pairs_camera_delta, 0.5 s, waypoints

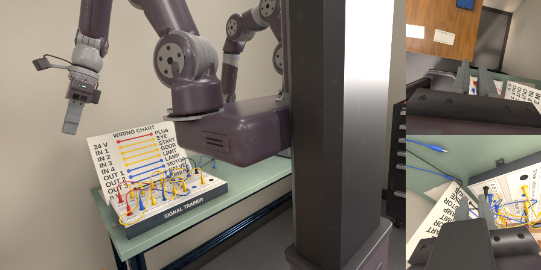R 34 42 989, -31 92 25, 29 34 -90, 21. L -333 -15 541, -24 97 -3, -57 -11 81, 18. Base. Camera 1240, -12 -97 -22

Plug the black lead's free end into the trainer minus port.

R: position x=+31 y=-17 z=+57 rotation rx=+15.3 ry=-8.3 rz=-32.2 | L: position x=+0 y=+0 z=+0 | base forward=+0 left=+0 turn_left=+0.0
